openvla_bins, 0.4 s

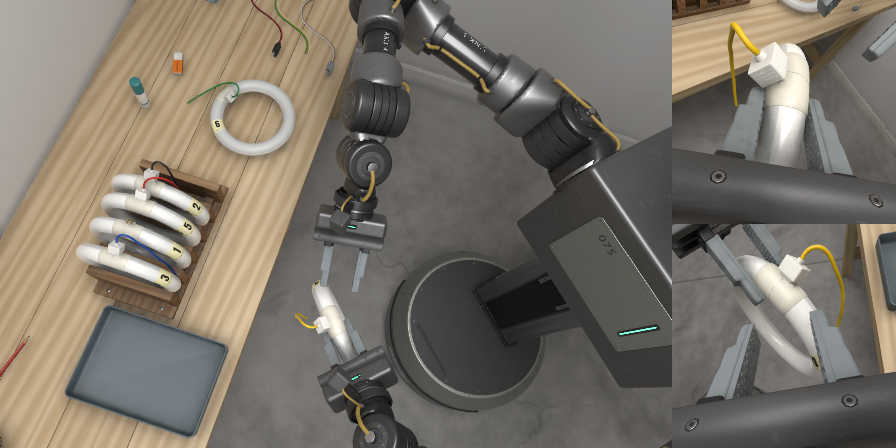R 7 94 859, -16 93 34, -98 -17 0, 42. L 4 183 872, -32 -60 74, 90 -44 3, 31. Camera 1141, 9 -31 -95

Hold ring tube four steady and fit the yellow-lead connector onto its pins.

124 124 138 125 96 95 96 129 126 123 110 104 189 50
